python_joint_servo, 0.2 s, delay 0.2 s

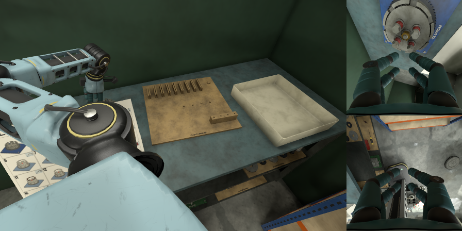R joints 94 64 -83 113 -85 99 -23, 434 -259 274, 0 0 -100, -30 -96 0, 15, tips 19 -16 131, 19 15 131, -19 16 131, -19 -16 131. L joints 86 132 -102 99 -112 85 -121, 63 693 154, -34 22 -91, -7 -97 -21, 19, tips 19 17 131, 19 -18 131, -19 -18 131, -19 18 131. Torso joints 743. Base. Head 58 49. Camera 92 68 640, 34 56 -75, 85 -52 0
right.servo_j([1.641, 1.112, -1.452, 1.968, -1.475, 1.725, -0.405])
right.gripper.move(0.015)
right.move_thumb(0.019, -0.016, 0.131)
right.move_index(0.019, 0.015, 0.131)
right.move_middle(-0.019, 0.016, 0.131)
right.move_ring(-0.019, -0.016, 0.131)
left.servo_j([1.504, 2.299, -1.785, 1.725, -1.954, 1.488, -2.113])
left.gripper.move(0.019)
left.move_thumb(0.019, 0.017, 0.131)
left.move_index(0.019, -0.018, 0.131)
left.move_middle(-0.019, -0.018, 0.131)
left.move_ring(-0.019, 0.018, 0.131)
torso.move(0.743)
base.move(0.000, 0.000, 0.000)
head.move(1.020, 0.850)

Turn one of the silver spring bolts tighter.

right.servo_j([1.645, 1.111, -1.450, 1.967, -1.471, 1.730, -0.404])
right.move_thumb(0.019, -0.016, 0.130)
right.move_ring(-0.019, -0.015, 0.130)
left.servo_j([1.611, 2.376, -1.758, 1.755, -1.951, 1.482, -1.589])
left.gripper.move(0.020)
left.move_thumb(0.019, 0.018, 0.131)
left.move_ring(-0.019, 0.017, 0.131)
torso.move(0.740)
head.move(1.019, 0.850)
